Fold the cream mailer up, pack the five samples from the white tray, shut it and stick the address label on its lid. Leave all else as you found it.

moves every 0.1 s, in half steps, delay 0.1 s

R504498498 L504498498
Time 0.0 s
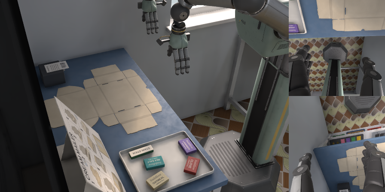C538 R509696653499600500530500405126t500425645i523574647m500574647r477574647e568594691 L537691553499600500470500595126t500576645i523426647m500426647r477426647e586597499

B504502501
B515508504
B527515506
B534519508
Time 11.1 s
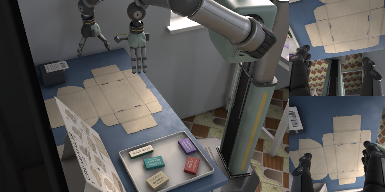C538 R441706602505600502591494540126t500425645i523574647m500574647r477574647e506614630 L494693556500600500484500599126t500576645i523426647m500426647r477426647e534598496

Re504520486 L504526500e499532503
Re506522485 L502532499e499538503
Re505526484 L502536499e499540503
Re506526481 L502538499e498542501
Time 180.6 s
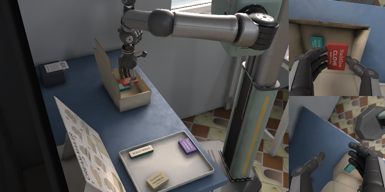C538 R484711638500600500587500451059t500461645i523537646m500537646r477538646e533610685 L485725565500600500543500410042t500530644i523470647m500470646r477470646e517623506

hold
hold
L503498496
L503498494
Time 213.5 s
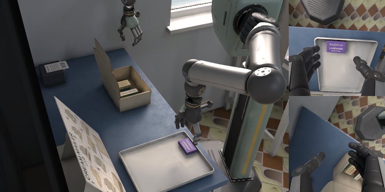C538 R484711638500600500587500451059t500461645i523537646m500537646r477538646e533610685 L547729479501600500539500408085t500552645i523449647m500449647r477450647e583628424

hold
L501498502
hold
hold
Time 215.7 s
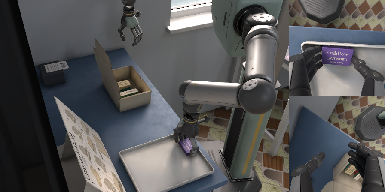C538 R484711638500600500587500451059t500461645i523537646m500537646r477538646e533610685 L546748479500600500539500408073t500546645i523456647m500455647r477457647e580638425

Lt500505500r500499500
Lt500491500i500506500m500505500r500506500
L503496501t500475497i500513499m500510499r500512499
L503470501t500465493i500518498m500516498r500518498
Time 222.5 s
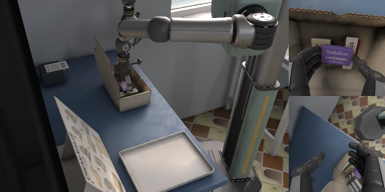C538 R484711638500600500587500451059t500461645i523537646m500537646r477538646e533610685 L479739573500600500542500409082t500551645i523451647m500451647r477451646e518633518

L511396496500528500500t500495500i500505500m500505500r500506500e501426490
L526404493499556498500t500491500i500509500m500508500r500509500
L543418474499568498500t500489500i500511500m500511500r500511500
L559436454499568498500t500491500i500512500m500512500r500512500
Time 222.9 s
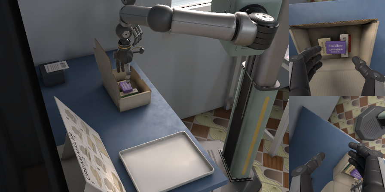C538 R484711638500600500587500451059t500461645i523537646m500537646r477538646e533610685 L482718573500600500515500401072t500546645i523457647m500456647r477457646e518617511

L567450439500570500500t500493500i500512500m500512500r500512500
L571460434501568497500t500493500i500512500m500512500r500512500e518448424
L573464433501568497500t500491500i500510500m500511500r500506500e524450430
L573466433499570498500t500489500i500505500m500505500r500504500
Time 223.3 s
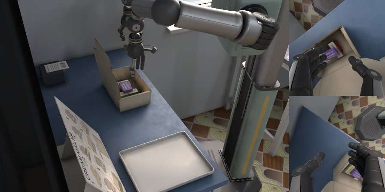C538 R484711638500600500587500451059t500461645i523537646m500537646r477538646e533610685 L496708560500600500463500407050t500537645i523470647m500470647r477471646e522604494

L573468433499568498500t500499500i500501500m500501500r500500501
L573466433499568498500t500492498i500505499m500505499r500506499
L571468434501568497500t500499500i500502500m500502500r500501500
L568470436501564497500t500495500r500503500
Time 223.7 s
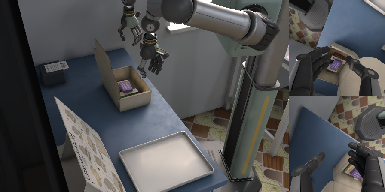C538 R484711638500600500587500451059t500461645i523537646m500537646r477538646e533610685 L511700546499600500422499438037t500530644i523475646m500475646r477474646e530596478

L542482461499540498500t500497500i500501500m500501500r500501500e525478466
L516492487t500487496i500507498m500507498r500507498
Lt500499500i500499500m500499500r500501500
Lt500500501i500498501m500498501r500499501
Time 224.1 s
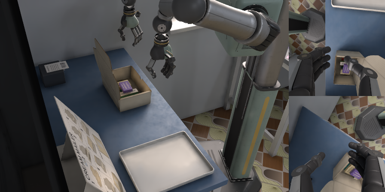C538 R484711638500600500587500451059t500461645i523537646m500537646r477538646e533610685 L519697539500600500409500459027t500523643i523479646m500479646r477478645e533593474

Li500496501m500496501
hold
Lr500499500 B499502505
B497507519
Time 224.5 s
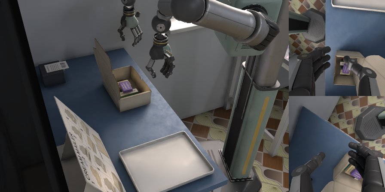C538 R484711638500600500587500451059t500461645i523537646m500537646r477538646e533610685 L518697539500600500409500458033t500526645i523475647m500475647r477476647e534593474

B495513537
L504500491 B492517550
B492518552
B493516545
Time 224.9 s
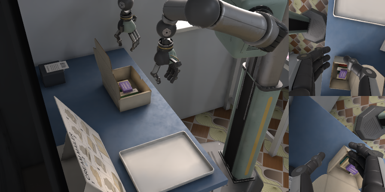C538 R480711617500600500593500462059t500461645i523537646m500537646r477538646e522610666 L526698522500600500415500448033t500526645i523475647m500475647r477476647e551593457

B496510528
hold
hold
hold
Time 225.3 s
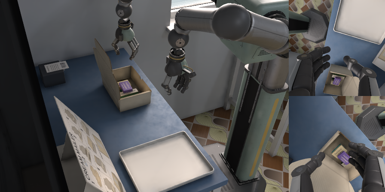C538 R479711603500600500595500469059t500461645i523537646m500537646r477538646e518610659 L532697512500600500418500442033t500526645i523475647m500475647r477475647e558593452

hold
hold
hold
hold
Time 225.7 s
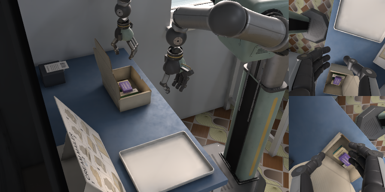C538 R479711604500600500595500469059t500461645i523537646m500537646r477538646e518610659 L531697513500600500418500442033t500526645i523475647m500475647r477475647e558593452

hold
hold
hold
R504452498499486503500t500503500i500497500m500497500r500497500 L465486507504502503500t500502500i500499500m500499500r500499500
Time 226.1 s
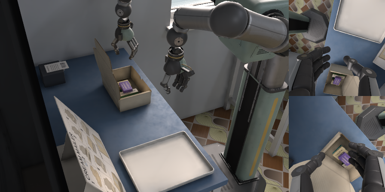C538 R479711604500600500595500469059t500461645i523537646m500537646r477538646e518610659 L531697513500600500418500442033t500526645i523475647m500475647r477475647e558593452

R503404496499472507500t500505500i500495500m500495500r500495500 L429474516508506507500
R502384495499468507500 L415468519509508509500
R497392490501468506500t500505500i500495500m500495500r500495500e519450497 L417470518508508507500
R481398474501466506500t500505500i500495500m500495500r500495500e506446474 L411470521508506507500
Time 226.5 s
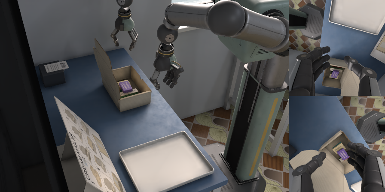C538 R479692603496600499599504487051t500464645i523533647m500533646r477534646e524601662 L516692516496600505416500446035t500528645i523475647m500474647r477475647e556593455

R463414454501468506500i500495500m500495500r500495500e494442451 L412474518509506509500
R448432435499468507500t500501500i500499500m500500501r500500501e484440429 L409478518509508509500
R441452425499468507500t500507499i500496500m500497500r500496500e476454418 L409486518509508509500
R436466421499466507500t500501500i500499500m500499500r500499500 L412498518509506509500
